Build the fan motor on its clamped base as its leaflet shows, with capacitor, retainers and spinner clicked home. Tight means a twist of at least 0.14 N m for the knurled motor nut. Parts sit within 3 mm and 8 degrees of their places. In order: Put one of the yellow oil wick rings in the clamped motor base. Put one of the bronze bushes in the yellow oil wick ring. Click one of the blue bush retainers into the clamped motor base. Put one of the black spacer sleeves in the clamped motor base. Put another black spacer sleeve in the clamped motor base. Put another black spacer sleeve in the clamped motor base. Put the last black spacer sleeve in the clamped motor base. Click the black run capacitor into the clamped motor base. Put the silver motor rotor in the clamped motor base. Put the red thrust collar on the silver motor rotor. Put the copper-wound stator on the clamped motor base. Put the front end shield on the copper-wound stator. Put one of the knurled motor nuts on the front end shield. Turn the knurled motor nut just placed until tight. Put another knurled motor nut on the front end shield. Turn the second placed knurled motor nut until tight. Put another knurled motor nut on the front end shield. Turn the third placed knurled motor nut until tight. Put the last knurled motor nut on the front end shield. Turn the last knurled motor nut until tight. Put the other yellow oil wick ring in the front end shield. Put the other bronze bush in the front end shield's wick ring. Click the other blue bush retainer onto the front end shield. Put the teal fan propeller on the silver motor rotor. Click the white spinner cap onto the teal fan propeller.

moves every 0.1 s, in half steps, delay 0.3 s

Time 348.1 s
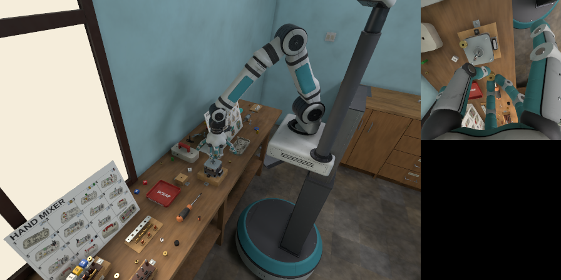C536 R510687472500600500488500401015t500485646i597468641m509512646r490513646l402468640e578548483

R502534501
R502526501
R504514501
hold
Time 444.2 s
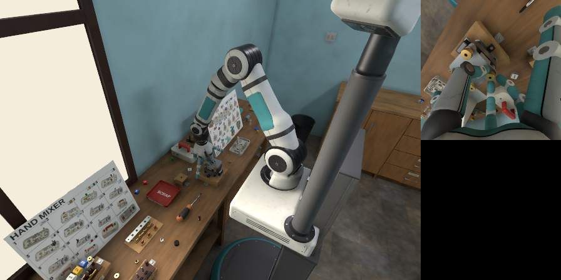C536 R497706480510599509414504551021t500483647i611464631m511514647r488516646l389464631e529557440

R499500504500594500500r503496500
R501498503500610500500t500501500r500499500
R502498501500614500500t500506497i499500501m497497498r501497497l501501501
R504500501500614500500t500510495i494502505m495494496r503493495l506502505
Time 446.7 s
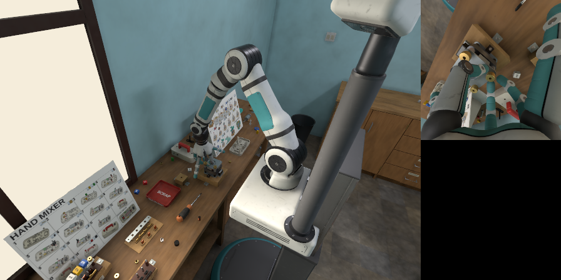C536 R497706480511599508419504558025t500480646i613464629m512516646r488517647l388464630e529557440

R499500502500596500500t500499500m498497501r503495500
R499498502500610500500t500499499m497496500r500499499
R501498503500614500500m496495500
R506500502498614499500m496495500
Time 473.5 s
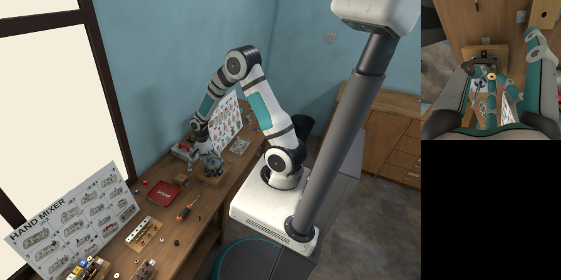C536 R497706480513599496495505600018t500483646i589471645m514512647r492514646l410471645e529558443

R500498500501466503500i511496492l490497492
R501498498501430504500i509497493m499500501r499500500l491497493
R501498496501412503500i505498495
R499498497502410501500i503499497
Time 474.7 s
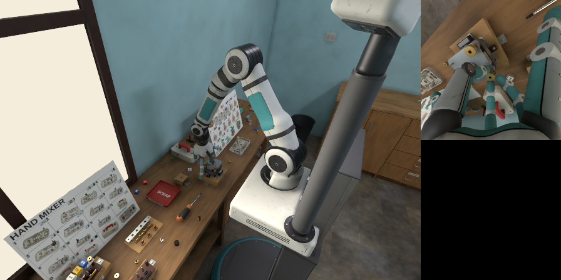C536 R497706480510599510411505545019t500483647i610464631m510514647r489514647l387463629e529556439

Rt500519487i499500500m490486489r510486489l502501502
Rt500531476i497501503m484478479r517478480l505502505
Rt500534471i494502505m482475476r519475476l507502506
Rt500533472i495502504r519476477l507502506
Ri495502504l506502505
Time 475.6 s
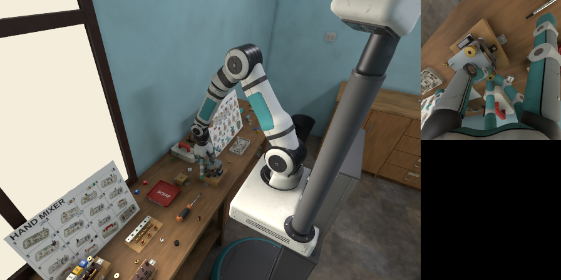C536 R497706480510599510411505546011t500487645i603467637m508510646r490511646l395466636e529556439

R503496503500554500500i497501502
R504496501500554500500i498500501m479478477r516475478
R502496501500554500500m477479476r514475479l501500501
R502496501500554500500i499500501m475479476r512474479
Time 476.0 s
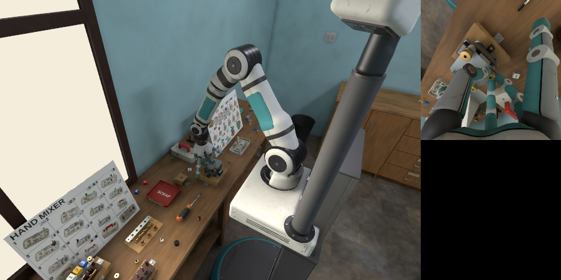C536 R497706480512599507427504568011t500487646i600468640m510509646r493512646l399467639e529557440

R504496501500554500500i498501501
R504496501500554500500
R504496499500552500500t501532474i501500499m474480476
R504496499500532500500t501532474i499500500r511474479
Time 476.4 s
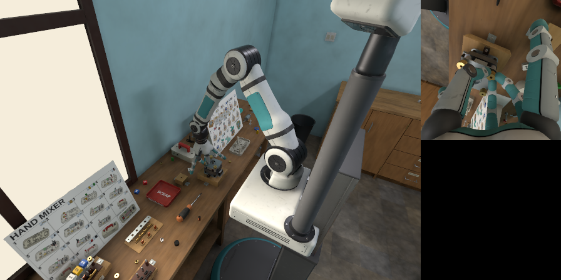C536 R497706480514599501461504592011t500487645i598468641m512508646r495512645l400467640e528558442

R504496499500512500500t501532474i497501501
hold
Rt501532474i496501502m472481476r510473480
Rt501527480m477482480r510479484l499500499
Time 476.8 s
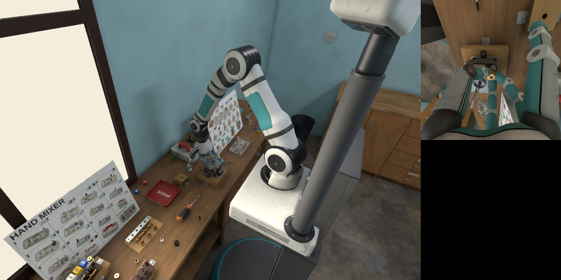C536 R497706480513599497494504600011t500487645i596469642m512508646r495513645l402468641e529558443

Rt500511494i499500500m491493494r503491495
Rt500499500i502500499m500500501r500501500l499500500
Rm500501500
Rt500500499r499500499
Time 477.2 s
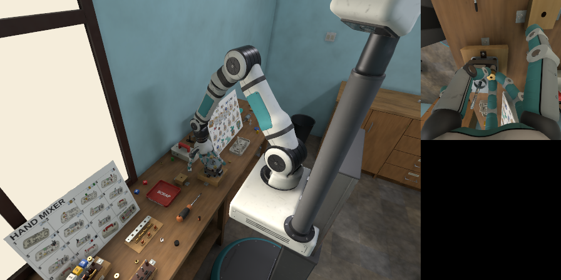C536 R497706480513599497496504600012t500487646i591470644m513508646r496513645l403468642e529558443

Rt500500499m499501499r499500500
Rt500498499m500502499r498501500
Rt500495500i506498497m500506499r495504500l496498497
Rt500495501i512496492m500507500r494503501l491497493
Ri513496491m498507500l490497493
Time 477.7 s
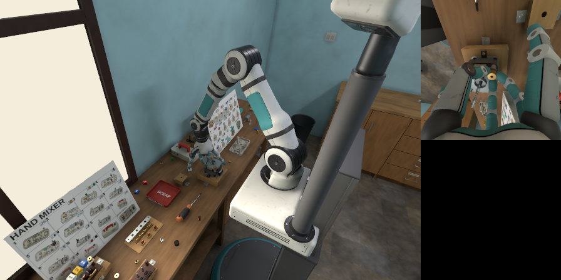C536 R497706480513599497496504600017t500484646i593470643m515510647r495514645l402468641e529558443

R502498501500494500500i512496491m498503500l491497492
R500498500499464502500i509497493m498501500l493498494
R501498498501430504500i506498495r499500500
R501498496501414503500
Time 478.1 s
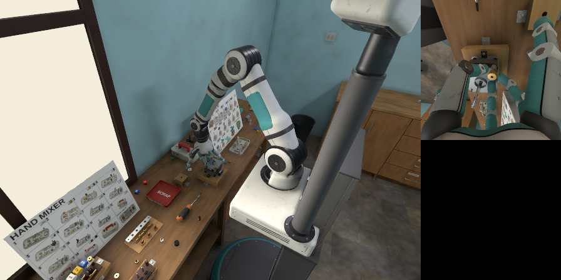C536 R498706480513599496496504600026t500479646i603467637m515516646r489517646l395465636e529558443

R499498497500410500500
R498500499501410498500
R501500498501416498500t500501500l499500499
R501498498501446498500t500505500m498497501r502497501
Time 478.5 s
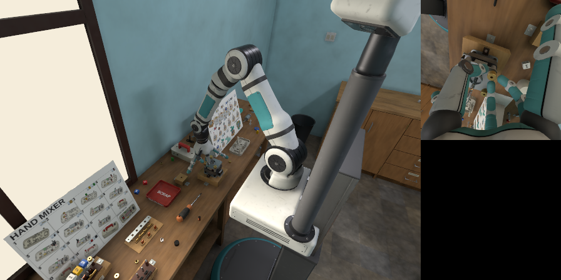C536 R497706480512599502452504588026t500479647i612464630m513517646r488517646l388464630e529557441

R500498500502480501500
Rt500505500m497496500r502496500
Rt500505500m496495500r503495500
Rt500500499m496495500r503495500
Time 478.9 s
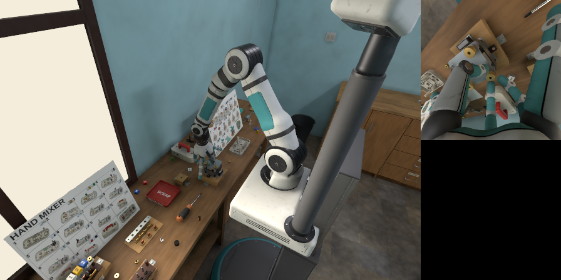C536 R497706480510599509412505547025t500480647i612464630m513517646r488517646l388464630e529556439

Rm496495500r503495500
Rt500503499m499499499r502498499
Rt500516492i498500502m493491492r508490492l500500499
Rt500529482i495501504m486482484r515481484l502501502
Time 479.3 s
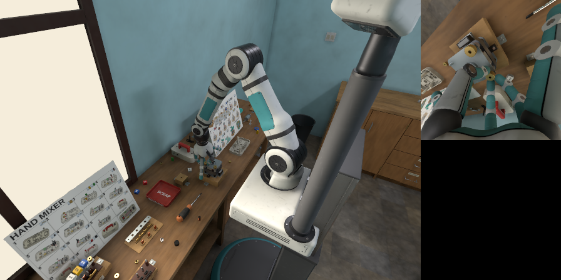C536 R497706480510599510411504546015t500484647i612464630m509512647r491513648l389464631e529556439

Rt500536471i494502505m481474475r520473474l505501504
Ri494502505m481475476l506502505
R502498501500504500500i494502505l506502505
R502496501500522500500i494502505l506502505
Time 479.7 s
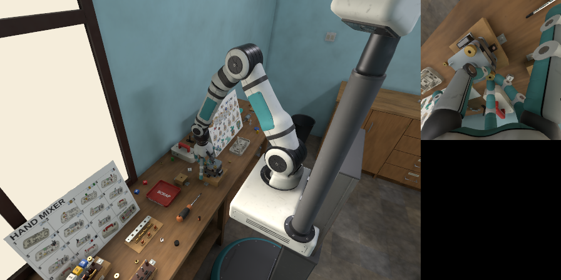C536 R497706480510599510411504546012t500486647i611464631m508510646r491511647l391465633e529556439

R501496503500542500500t500533473i494502504l504501503
R501498503500552500500i495502504
R502496501500554500500
R502496501500554500500i496501502m476479476r514472476l501500501
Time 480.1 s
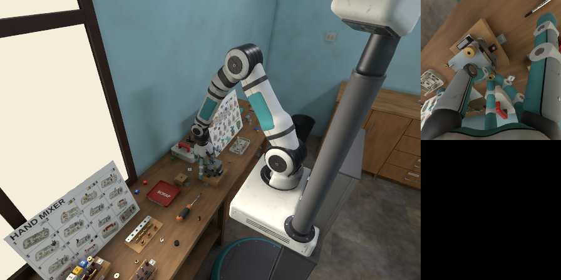C536 R497706480510599509415504552011t500487646i603466637m509510646r492512647l397467638e529556440

R502496501500554500500i500499500m473480476r511471477
R502496501500556500500i501500499m471482476
R506496502500554500500t501533472i499500500m473485479r509469476
R508496503500554500500t501532473i499501500m474489482r509467475
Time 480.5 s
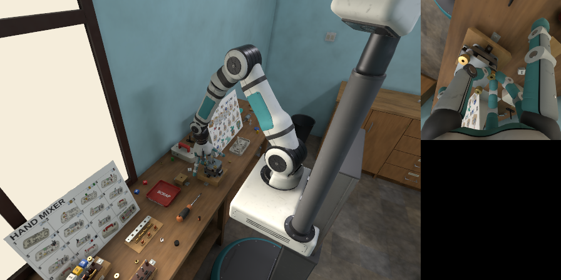C536 R497706480513599504442504581012t500487646i598468641m514506646r498513645l400467640e529557441

R509496503500552500500t501532474i497501502
R508496503499534502500t502531474i495502502m473491483r506465475
Rt502531474m471492483r504464475
Rt503531473m471494483r503463474
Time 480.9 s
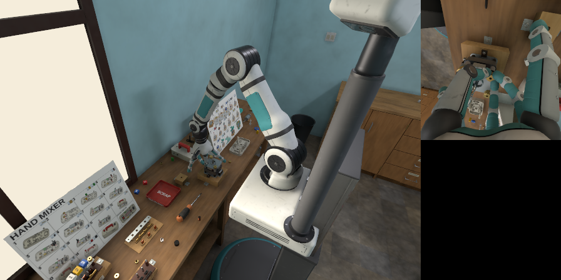C536 R497706479514599499480504598010t500488645i597469642m512501643r500515645l400467640e528558443

Rt503532473i497501502m471495484r502463474
R514494503499500497500t500525481i498501501m486488486r509477483
Rt500508496i499500500m499499499r501497499
Rt500496502i501500499m506504504r497506503
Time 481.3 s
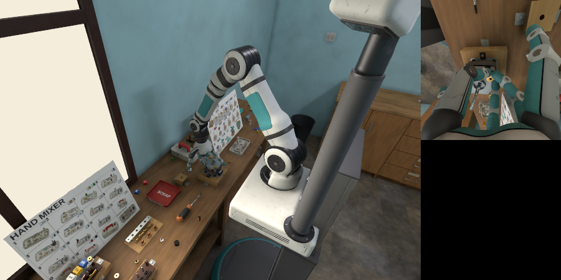C536 R496706479512599497496504600007t500489644i591470644m509499642r502514644l400467640e529558443

Rr495506504
Rt500497501m504505503r494505503
Rt500499500m502507503r493505504
Rt500498499m502508503r493504502
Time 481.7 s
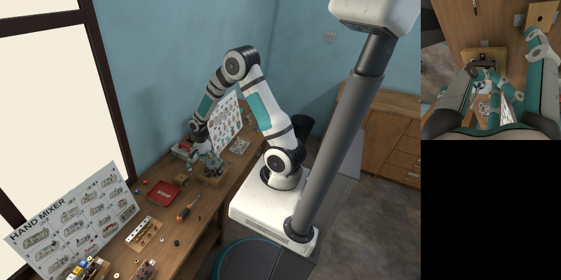C536 R496705479513599496496504600005t500490644i590471644m508495639r507511641l400467640e529558443

Rt500494500i507498497m507516505r490507502l496499497
Rt500492500i511496494m504523507r487505502l493498495
Rt500493501i513495492m505526508r488501502l490497492
R504502499500494500500t500498501i512496491m498522506r493498501l493498494
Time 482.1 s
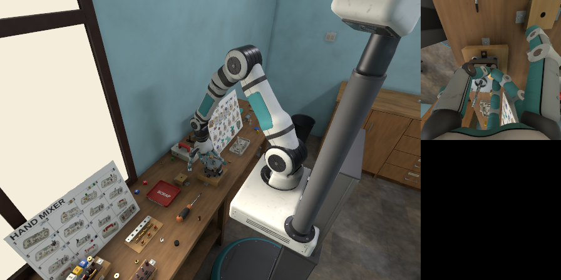C536 R497705480513599496496504600015t500485645i591471644m513494639r502517644l400467640e529558443

R503500499499464502500i511496491m496506502r497497501l494498495
R501498498501430504500m496498500l496499496
R499498497501412503500i505498496m497494499
R499498497502410501500l498499498
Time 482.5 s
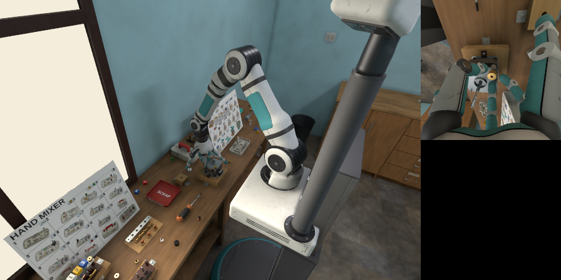C536 R498706480513599496494504600032t500477646i604466636m517520647r488519646l392465634e529558443

R501498498501410498500
R501498498501414496500t500501500m499499500r501498500
R501500498501446498500t500504500m497496500r503495500
R500498500502482501500t500504500m497496500
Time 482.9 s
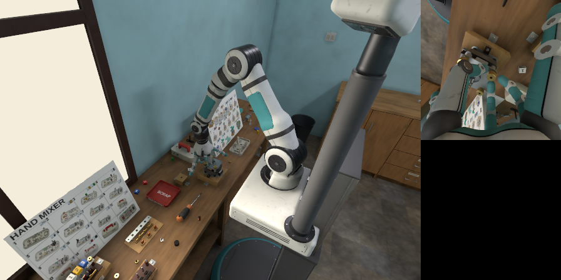C536 R497706480511599505438504578028t500478646i613463629m513518647r488518647l388464630e529557441

R502498501t500505500m497495499r503495499
Rt500505500m497495499r504495499
Rt500505500m497496500r503495500
Rt500499500r500500499
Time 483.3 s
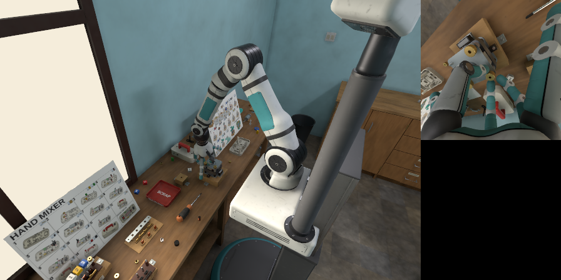C536 R497706480510599510411504546021t500482646i613463629m511515647r490514647l387463629e529556439

Rt500507496m497496497r504495496
Rt500521487i497501502m490486489r512484488l504502504
Rt500527481i494502505m487482484r515479483l506502505
Rt500525482i494502505r515480484l506502505
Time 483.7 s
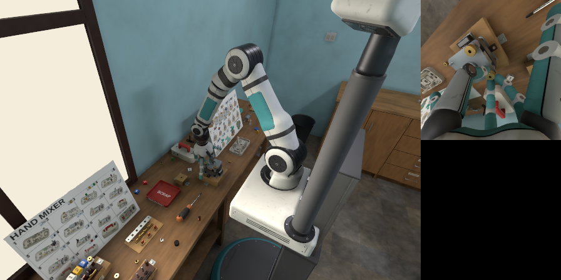C536 R496706480510599510411504546015t500483647i613463629m509512647r491512647l387463629e529556439

Ri494502505l506502505
R502498501500502500500i494502505m487483486l506502505
R502498501500520500500t500524483i494502505l506502505
R502498501500542500500i494502504l506502504
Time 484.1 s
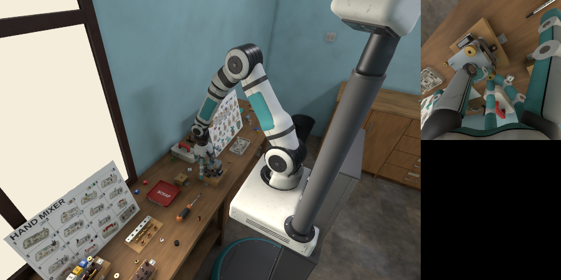C536 R497706480510599510411504546011t500486646i607465634m508510645r492511646l393465634e529556439

R502498501500552500500i494502504m486484486l505502503
R504498501500554500500
R502498501499556502500t500527480i495502503m480483483r512476482l505502503
R502498501499556502500t500530477m476482479r511473480l505502503
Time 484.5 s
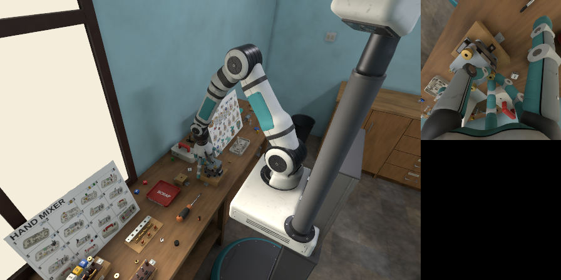C536 R497706480512599508423504564012t500486646i599467640m510509646r494512646l400468640e529557440

R504496501498554499500t500533473m473481477r511470477l505501503
R508496503498554499500i497501501m475483478
R508496503500554500500t501531474m475484479r510469476
R508496503500552500500t501531474i498501501m474485479r508467476
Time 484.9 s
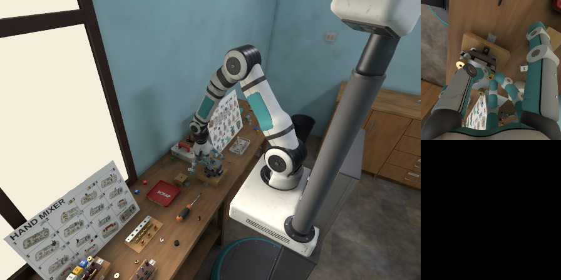C536 R496706480513599502456504590010t500487645i594469643m511506644r497514646l406470643e529558441

R508496501500534500500t501531474i497501501r506467477
Rt502531474m473486479r504467477
Rt502532474m472486479r502466478
Rt503532473m472487479r502466477
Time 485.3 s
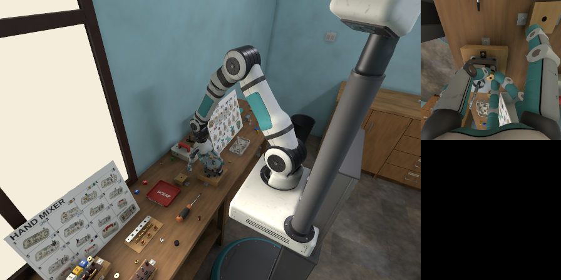C536 R497706480513599497493504600011t500487645i592470644m513505644r502514644l408470644e529558443

Rt502527480m477487483r502471482
Rt501511494m492495495r503490495
Rt500499500m501500500r501500500
Rr499500500
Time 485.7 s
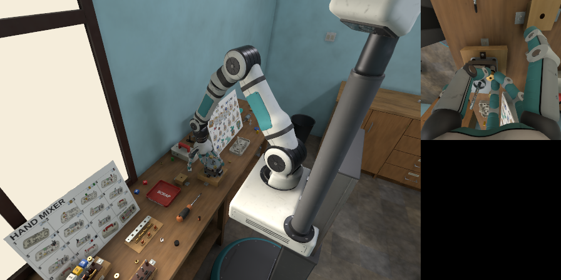C536 R497706480513599497496504600011t500487645i589471645m512505644r502514644l408470644e529558443

Rm499501500r498500500
Rt500500499m498501499
Rt500498499m499503499r497501500
Rt500494499i507498497m500507499r492505500l494498497
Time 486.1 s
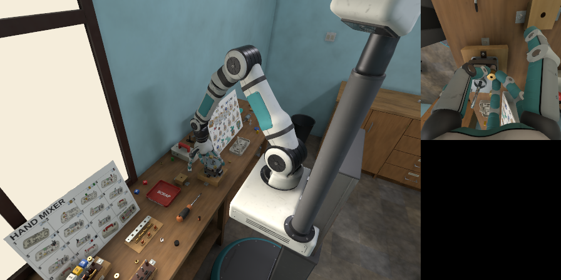C536 R497706480513599497496504600016t500485646i589471645m516505645r503516645l408470644e529558443

Rt500493500i513496493m498510501r490506501l488496493
Rt500496501i513496492m498511501r487502501l486496490
Ri513496491m498507502r492499502l490497492
R500494500i511496492m499502501
R497488501i509497493r499498501
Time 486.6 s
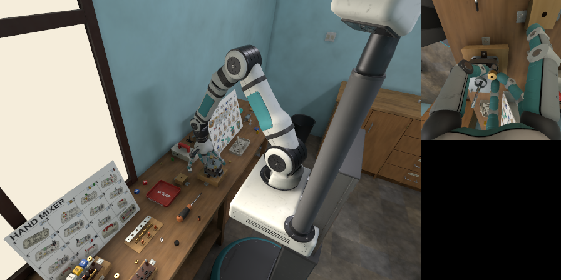C536 R498706480513599497496504600024t500479645i595469642m516512645r496520645l401468641e529558443

R497484501i505498495r499499500
R498484499i502499498l495499496
R501488498i504499496l496499497
Ri503499497l496499497
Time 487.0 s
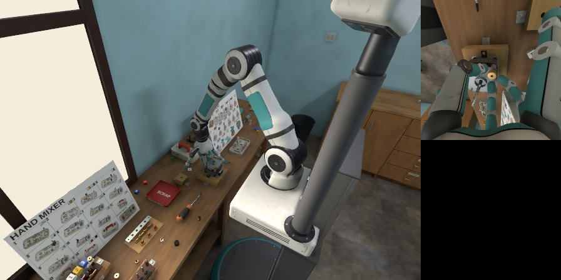C536 R497705480513599497495504600029t500478646i610464632m514518646r488519647l395466636e530558443

Ri503499497l496499496
Rl496499496
R502498501t500498500m501502500r499501500
R501484498l494498494
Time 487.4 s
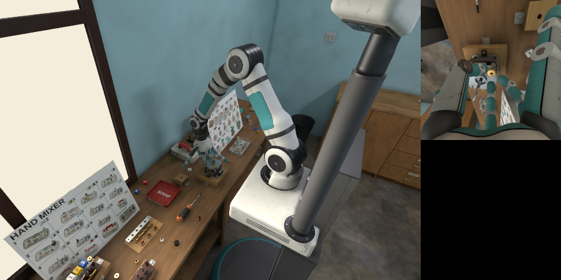C536 R497703480513599497495504600028t500478646i611464631m513518646r487518647l392465633e530557442

R498468495500496500500
R491460482499492502500
R482460466497488501500l496498496
R465476441497484501500
R450494417497480503500
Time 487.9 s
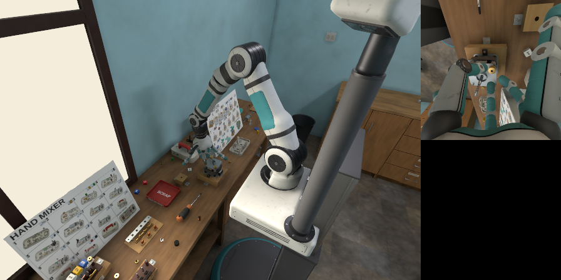C536 R496698479513599497493504600032t500476646i611464630m514519646r486519647l390465632e532555440

R442506399497476503500
R437512389498472506500
R433516386498470506500
R433516386496470505500
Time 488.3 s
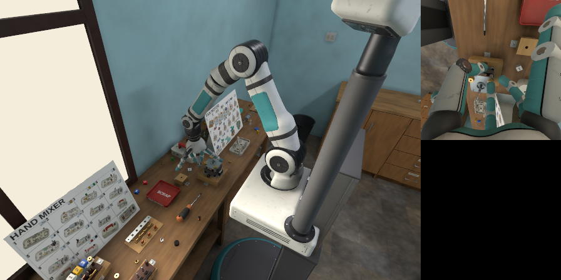C536 R487694464512599497479505598032t500476646i612464630m514520646r486519647l389464631e531552432

R433516386496468505500
R432516385496466505500
R433516386496466507500
R433516386496466507500
